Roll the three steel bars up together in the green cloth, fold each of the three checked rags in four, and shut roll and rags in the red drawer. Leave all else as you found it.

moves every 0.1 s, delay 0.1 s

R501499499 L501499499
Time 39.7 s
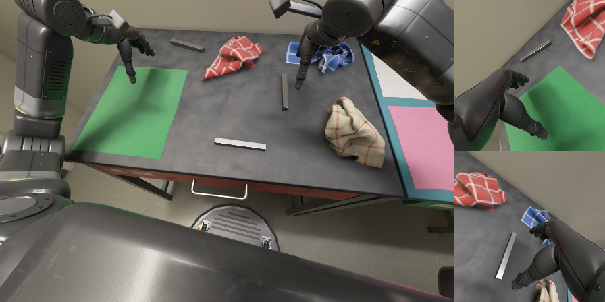C565 R542576345500600500523500597096t515488623i521606624m504606625r487607622l472604602e601555283 L431584361500600500477500403096t515512623i521394624m504394625r487393622l472396602e386582289 E514558

hold
R501500499
Re500497497 L500499499e500497496
Re500495495 Le500494494
Re499492494 Le500492492
R500501498e499493494 Le501492491
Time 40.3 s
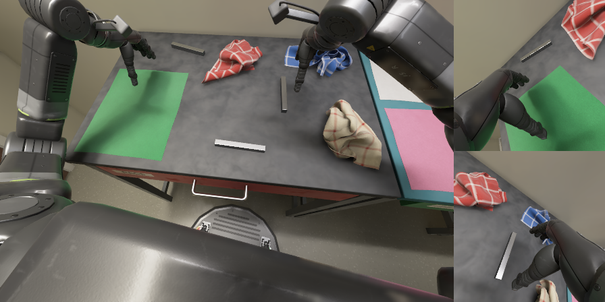C564 R542578346500600500523500597096t515488623i521606624m504606625r487607622l472604602e601556284 L431586362500600500477500403096t515512623i521394624m504394625r487393622l472396602e386584289 E514558

Re499491493 L501500499e501490491
Re499489492 Le501488489
Re499488491 Le501487488
Re499487491 Le501486488
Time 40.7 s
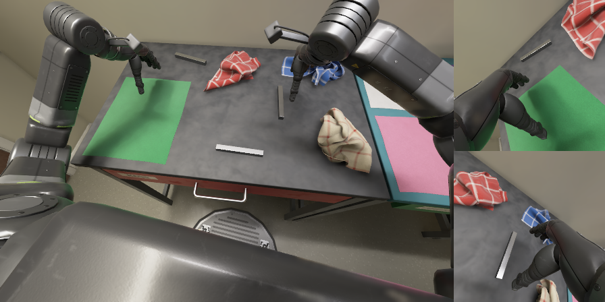C563 R543586350500600500523500597096t515488623i521606624m504606625r487607622l472604602e602560284 L432594366500600499477500403096t515512623i521394624m504394625r487393622l472396602e387587289 E514558

Re499487491 Le502486488
Re498487491 Le502485488
Re498486491 L501499499e502484488
Re498486491 Le502484488
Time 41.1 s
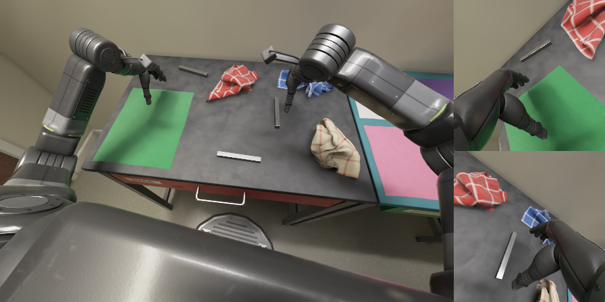C561 R544596354500600500523500597096t515488623i521606624m504606625r487607622l472604602e602564285 L433603370500600499477499403096t515512623i521394624m504394625r487393622l472396602e389591289 E514558

Re498485492 Le502484489
R501499499e498485492 Le502484490
Re498486493 Le502484490
Re498486493 Le503484491
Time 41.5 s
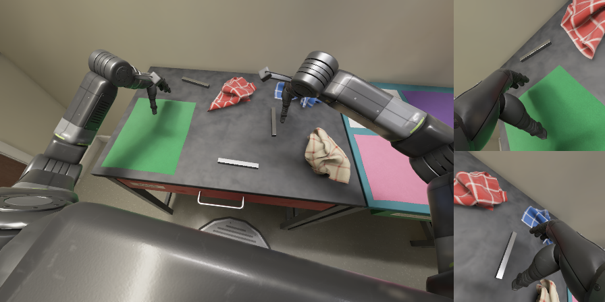C559 R545605357500600500523500597096t515488623i521606624m504606625r487607622l472604602e602569285 L434613373500600499477499403096t515512623i521394624m504394625r487393622l472396602e390595288 E514558

Re498486494 Le503484491
Re498486494 L501498499e503484491
Re497486494 Le503483492
R501498498e498488495 Le503485493
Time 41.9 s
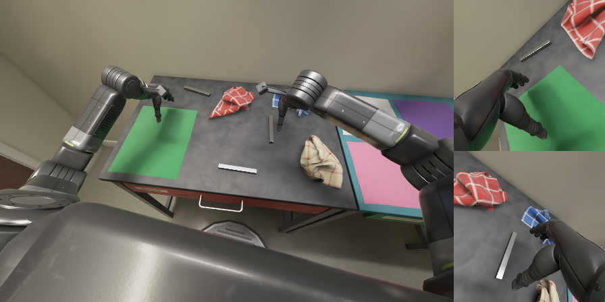C558 R545615359500600500523500597096t515488623i521606624m504606625r487607622l472604602e602572285 L434623375500600499477499403096t515512623i521394624m504394625r487393622l472396602e392598287 E514558

Re498490496 L501498498e502488494
Re499493497 Le502491496
hold
Re499495499 Le501495498
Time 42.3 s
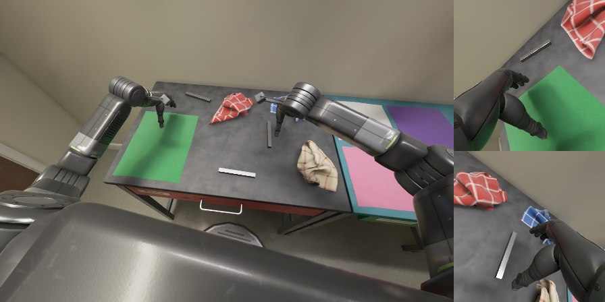C558 R546621360500600500523500597096t515488623i521606624m504606625r487607622l472604602e601575284 L435629376500600499477499403096t515512623i521394624m504394625r487393622l472396602e393600286 E514558

L501498499
hold
hold
hold
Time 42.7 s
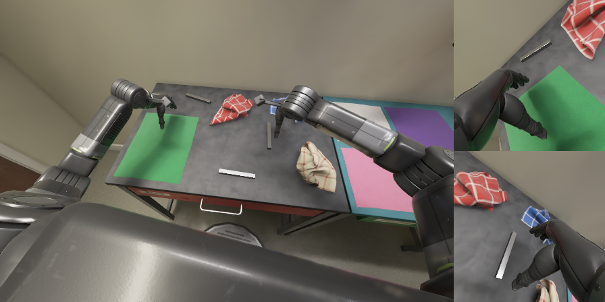C558 R546623360500600500523500597096t515488623i521606624m504606625r487607622l472604602e601575284 L435630376500600499477499403096t515512623i521394624m504394625r487393622l472396602e394600285 E514558

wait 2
R499499499500500501500
R496501498499499503500
R491503496498499506500
R487505493497498509500
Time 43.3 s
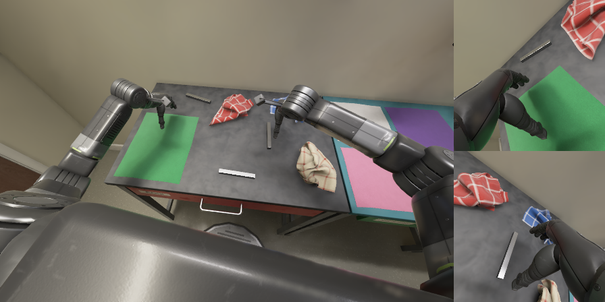C558 R545623360498600499522502597096t515488623i521606624m504606625r487607622l472604602e601576284 L435630376500600500477500403096t515512623i521394624m504394625r487393622l472396602e394600285 E514558

R482506491496498512500
R478507490495498515500e500504497
R473507489494498518500e499505497
R470505487493499521500e500505497
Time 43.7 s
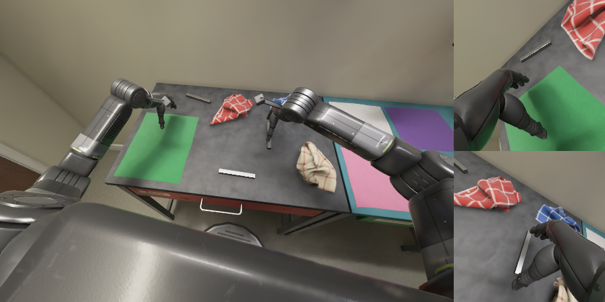C558 R536626356482598493519511598096t515488623i521606624m504606625r487607622l472604602e601578283 L435630376500600500477500403096t515512623i521394624m504394625r487393622l472396602e394600285 E514558

R466503486492499524500e499510495
R463499485491500527500e500511494
R461494485490501531500e499512493
R461488486490503533500e499513493
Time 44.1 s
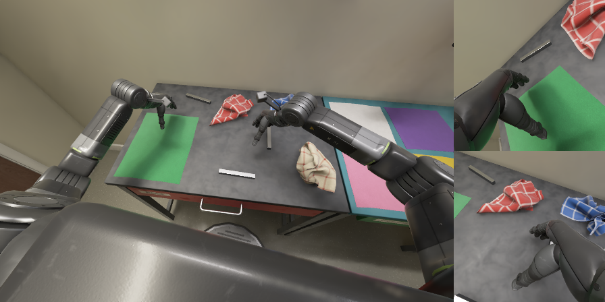C558 R522627351453586482512526596096t515488623i521606624m504606625r487607622l472604602e600581281 L435630376500600500477500403096t515512623i521394624m504394625r487393622l472396602e394600285 E514558

R462482489490505536500e499514492
R464476492489507538500e499514491
R469470496488510540500e499515490
R475464502487512542500e498515489
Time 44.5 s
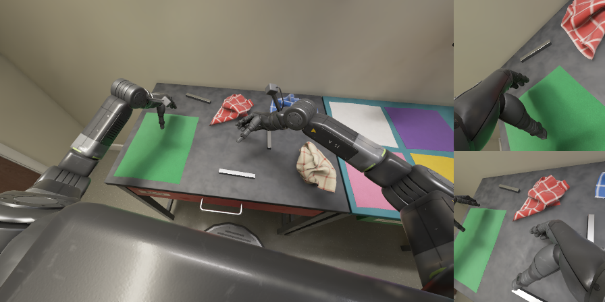C558 R506619347418553477502543590096t515488623i521606624m504606625r487607622l472604602e600586279 L435630376500600500477500403096t515512623i521394624m504394625r487393622l472396602e394600285 E514558

R484461508486515543500e498516488
R495458516485518544500e498516487
R507461522483522544500e498517486
R520466529481525544500e498518486
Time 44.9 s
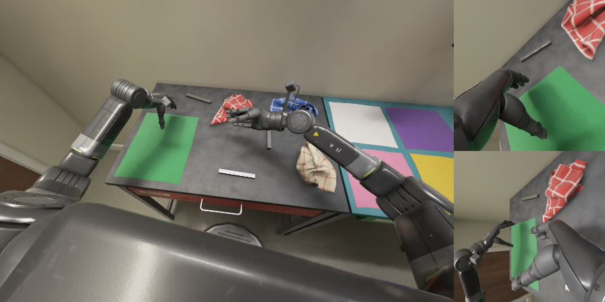C558 R500602352400498491491558581096t515488623i521606624m504606625r487607622l472604602e599592275 L435631376500600500477500403096t515512623i521394624m504394625r487393622l472396602e394600285 E514558

R533473534479528544500e498518485
R546484537478530543500e497517484
R557497538476532541500e497517483
R566514536473533539500e496517483
